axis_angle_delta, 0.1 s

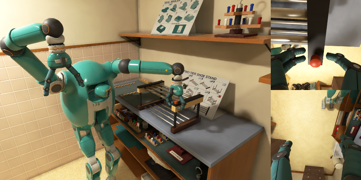R 400 -308 1252, 0 0 -100, -1 100 0, 126, tips 0 -75 146, 12 74 147, -12 74 147. L 582 239 1016, -1 0 -100, 98 -19 -1, 49, tips 0 34 131, 12 -32 132, -12 -33 132. Base. Camera 1102 -540 1485, -70 62 -36, 68 73 -4

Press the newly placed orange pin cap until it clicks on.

right position: 0.0 0.0 0.0
left position: 0.0 0.0 -2.6; rotation: -0.79 -0.61 0.00 0.5; gripper: 4.9; thumb: 0.0 0.0 0.0; index: 0.0 -0.1 0.0; middle: 0.0 0.0 0.0
base: 0.0 0.0 0.0
